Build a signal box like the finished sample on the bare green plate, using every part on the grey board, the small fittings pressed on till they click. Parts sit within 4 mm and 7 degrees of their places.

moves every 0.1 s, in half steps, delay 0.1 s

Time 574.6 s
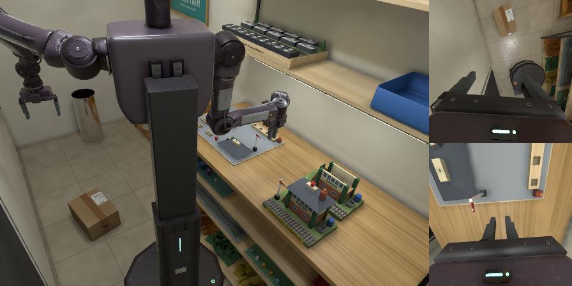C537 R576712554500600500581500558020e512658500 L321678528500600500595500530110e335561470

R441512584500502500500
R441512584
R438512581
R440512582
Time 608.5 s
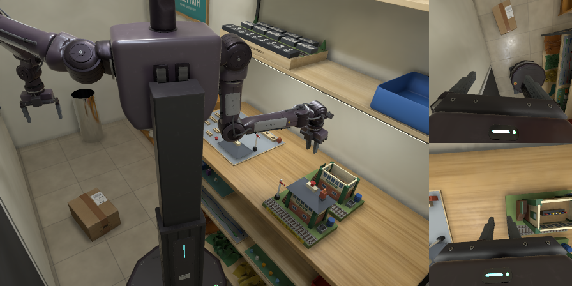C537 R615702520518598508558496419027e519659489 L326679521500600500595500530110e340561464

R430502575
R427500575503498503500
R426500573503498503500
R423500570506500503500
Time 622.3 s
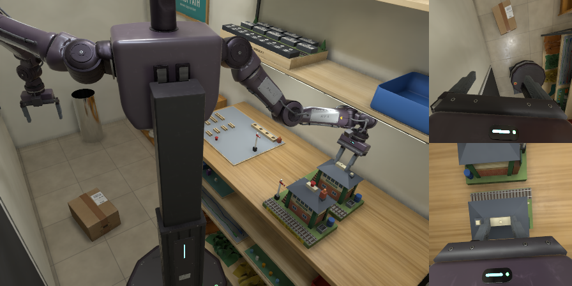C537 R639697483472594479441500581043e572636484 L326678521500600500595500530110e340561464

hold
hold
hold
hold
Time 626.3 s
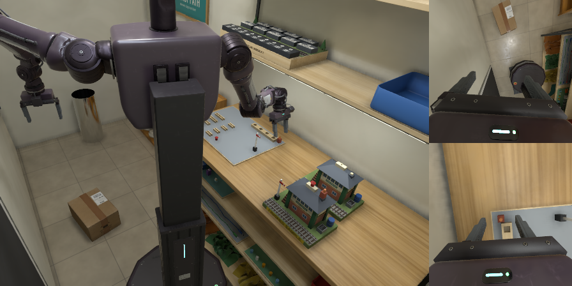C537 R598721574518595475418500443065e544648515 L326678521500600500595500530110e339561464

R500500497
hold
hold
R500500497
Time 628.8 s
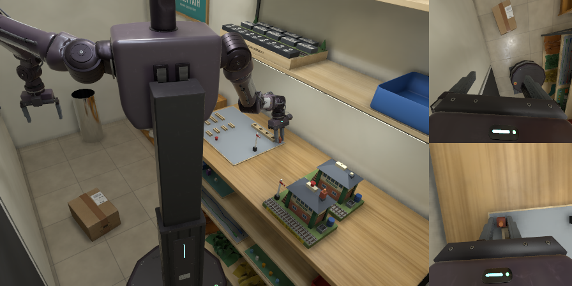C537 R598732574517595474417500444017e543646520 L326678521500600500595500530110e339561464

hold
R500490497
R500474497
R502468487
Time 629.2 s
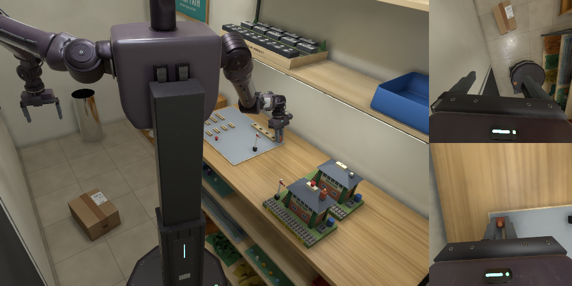C537 R598730574517595474417500444017e543646518 L326678521500600500595500530110e339561464

R507470469
R519474450501500499500
R535474432
R549472423501500499500
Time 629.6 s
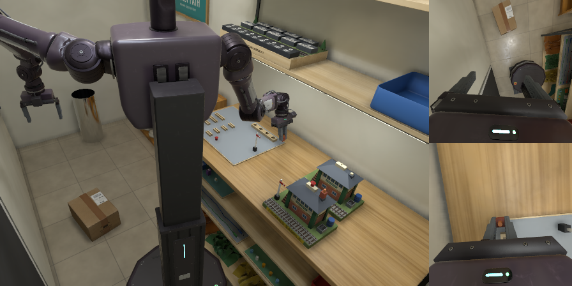C537 R604723562518595476417502444017e544651507 L326678521500600500595500530110e339561464

R563470423500500497500
R570468428500500497500
R575468434500498497500
R578470437500498497500
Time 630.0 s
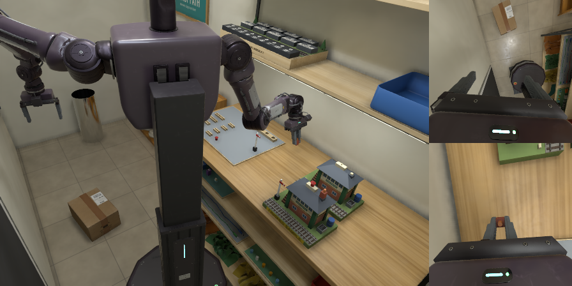C537 R618717549520595476418503443017e548652497 L326678521500600500595500530110e339561464

R581468437
R581468437500500497500
R579470435499498496500
R578468437
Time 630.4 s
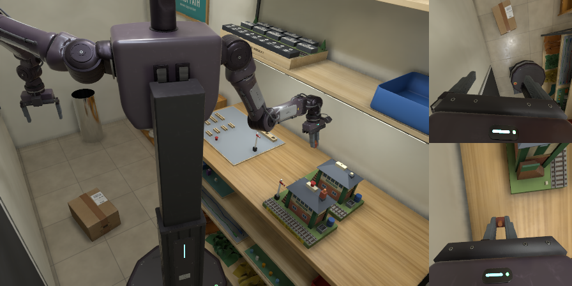C537 R635710535522595476418505443017e553649494 L326678521500600500595500530110e339561464

R575468434500500497500
R571468429
R566468424499498499500
R555468417497498503500
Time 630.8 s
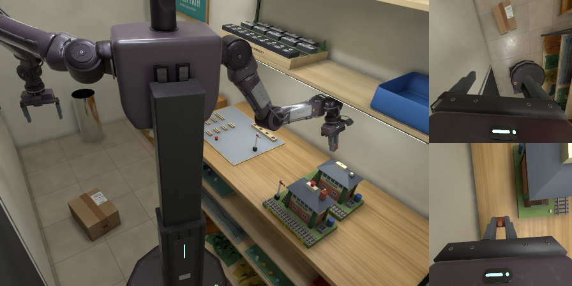C537 R651704520523594476419505442017e560646492 L326678521500600500595500530110e340561464

R543468411
R527468405499500501500
R509466400499498501500
R492468399498498504500
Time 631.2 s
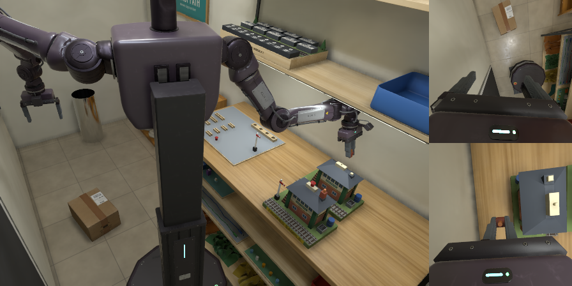C537 R658697499521595476419503441017e561645485 L326678521500600500595500530110e340561464

R477470401498500504500
R469474409
R465480421500500503500
R467486438
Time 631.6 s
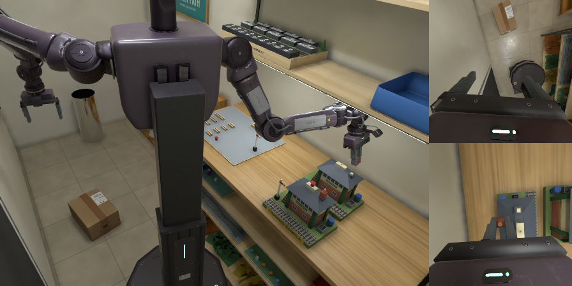C537 R652691480519595476419501441017e554648475 L326678521500600500595500530110e340561464

R474496456
R483504472499500501500
R492508486
R497508494
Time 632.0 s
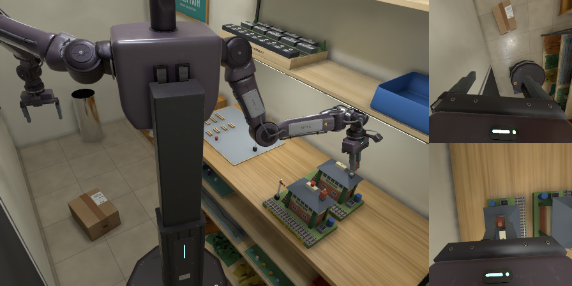C537 R648691473519595475419500441017e550650472 L326678521500600500595500530110e340561464

R500504497
hold
hold
R501504499
R500508500500502500500
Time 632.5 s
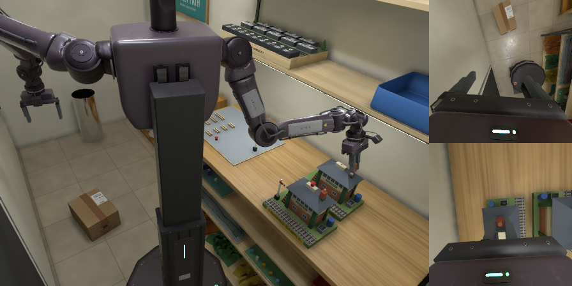C537 R648692473518595475419500441017e550650472 L326678521500600500595500530110e340561464

R500508500
R500506497
R500504497
hold
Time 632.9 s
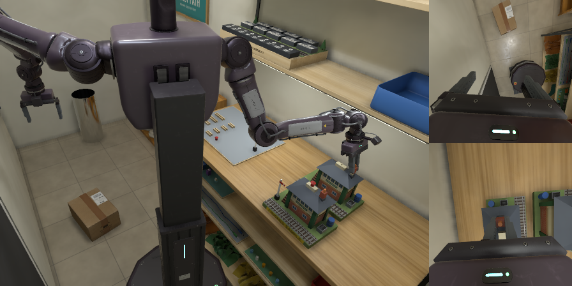C537 R648694473518595475419500441017e550650472 L326678521500600500595500530110e340561464

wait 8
R500502500
R500504500
R500506497
R500506497
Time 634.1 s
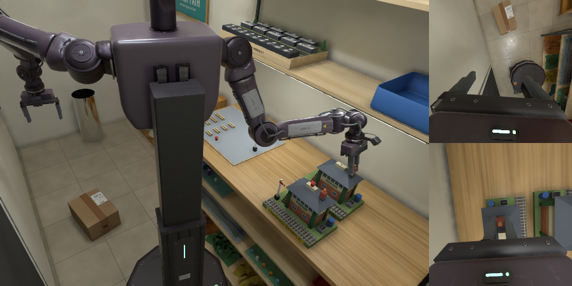C537 R648694473518595475419500441017e550650473 L326678521500600500595500530110e340561464

R500506497
R499506499
R499508499501500501500
R499514499
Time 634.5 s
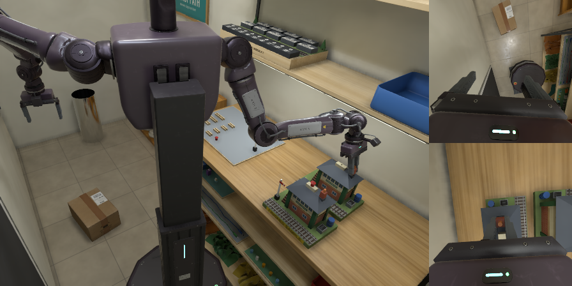C537 R648695473519595475419500441017e550650473 L326678521500600500595500530110e340561464

R499520499
R499526499
R500532497
R500536497
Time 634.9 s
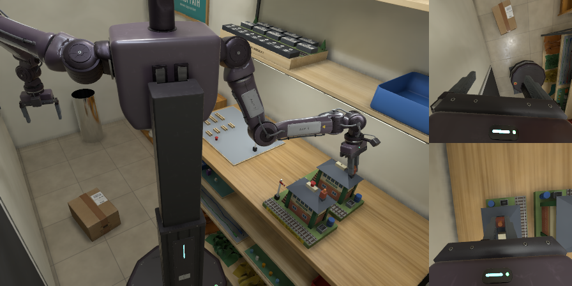C537 R648695473519595475419501441017e550650473 L325679521500600500595500530110e340561464

R500538497
R503528497501500501500
R500514497
R500506497
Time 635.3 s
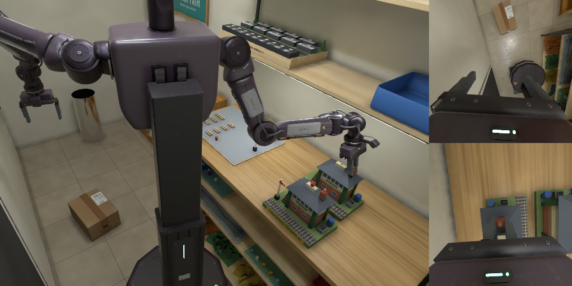C537 R648697473519595475419501441017e550650474 L326679521500600500595500530110e340561464

R500502497
R500500497
R500498497
hold
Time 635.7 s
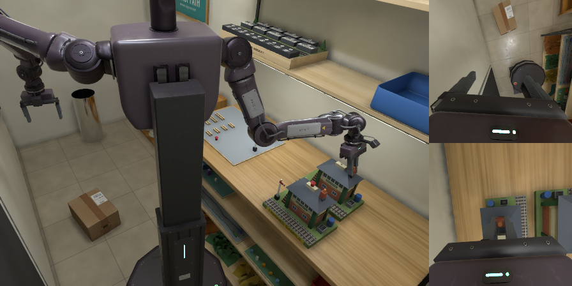C537 R648697473518595475419500441017e549650473 L326678521500600500595500530110e340561464

hold
R501498499500500500506
R501496499
hold
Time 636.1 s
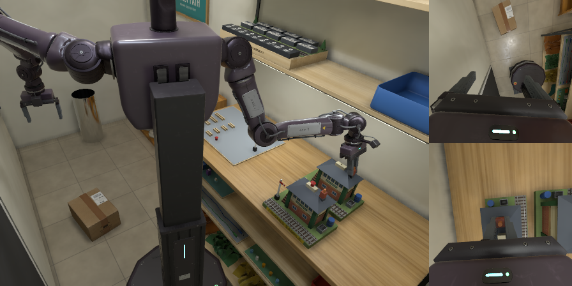C537 R648697473518595475419500441017e550650473 L326678521500600500595500530110e340561464

R499496499
hold
hold
hold
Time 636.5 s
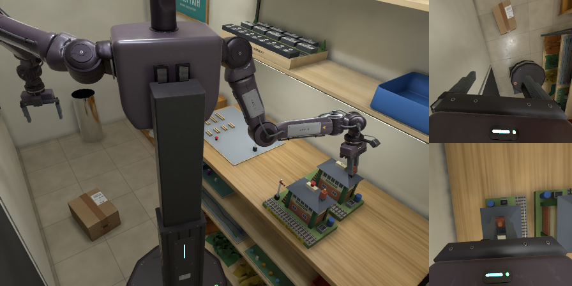C537 R648696473518595475419500441017e549650473 L326678521500600500595500530110e340561464

hold
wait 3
R500500497
R500502497
R501502499
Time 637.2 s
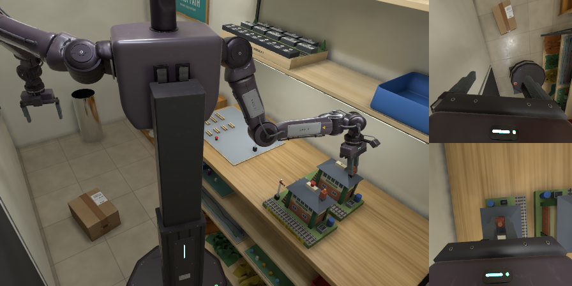C537 R648696473518595475419500441017e549650473 L326678521500600500595500530110e340561464

hold
hold
hold
R499500499500500500522
hold
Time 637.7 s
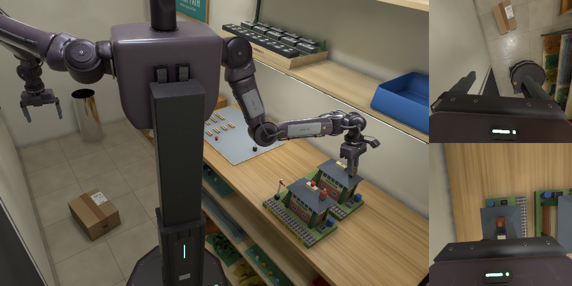C537 R648697473518595475419500441017e549650473 L326678521500600500595500530110e340561464

hold
hold
hold
hold
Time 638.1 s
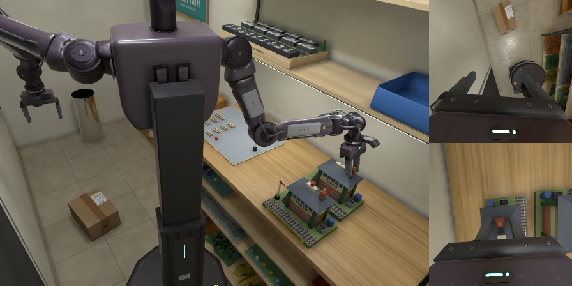C537 R648697473518595475419500441039e549650473 L326678521500600500595500530110e340561464

R497494503
R491484514
R480476529
R467474547
R453480562501500501500
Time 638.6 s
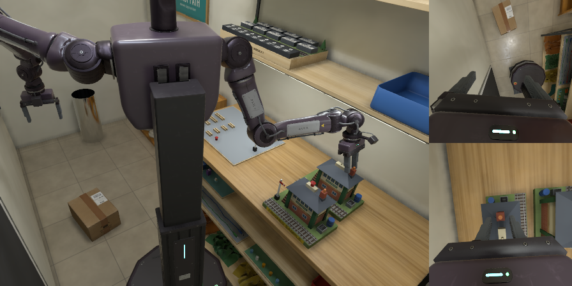C537 R643692480519595475419500441039e547651472 L326678521500600500595500530110e340561464

R446492571
R440504574e469510493
R436510575
R430512575
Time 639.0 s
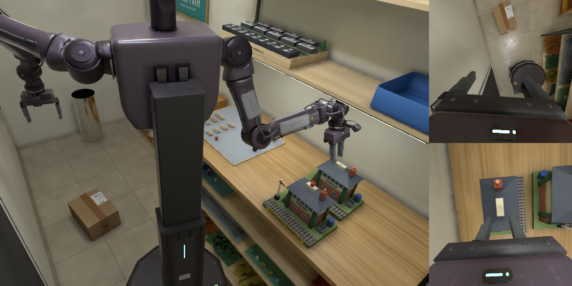C537 R632692494518595475419500441039e541653470 L326678521500600500595500530110e340561464

R428512572
R425512569500498500500
R422510566500494500500
R421512562500490500500
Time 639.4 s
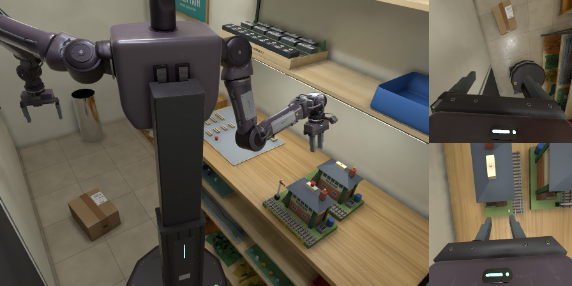C537 R615694511519595475420500440039e538653466 L326678521500600500595500530110e340561464

R420512560500488500500
R420512560500488500500
R418512559500488500500
R417512557499488501500
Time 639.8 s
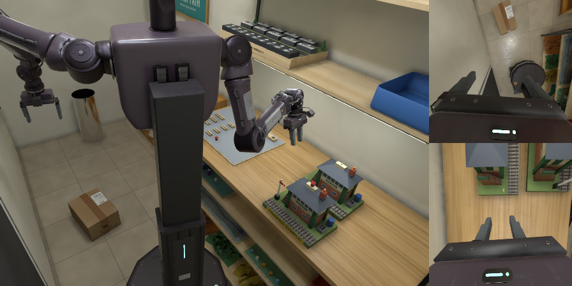C537 R595697526522595476426501432039e538652462 L326678521500600500595500530110e340561464

R417510557497488500500
R417510554499488499500
R416512553500488500500
R416512553500490500500
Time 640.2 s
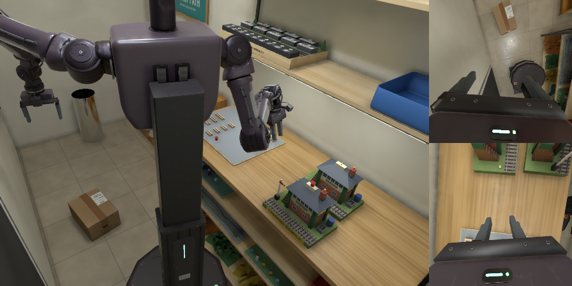C537 R578699537525594477432500427039e543650464 L326678521500600500595500530110e340561464

R413510553500494500500
R413512553501496501500
R413514553
R414520549
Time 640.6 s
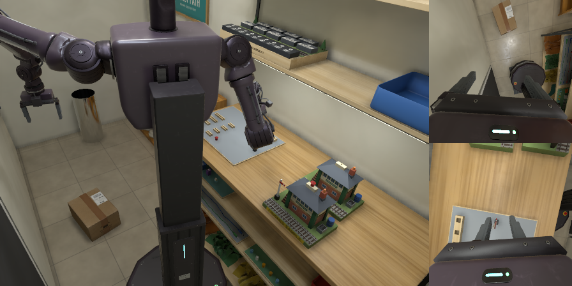C537 R558702549527594478436500424039e546652473 L326678521500600500595500530110e340561464

R419532547
R419542547
R420544546
R419542545
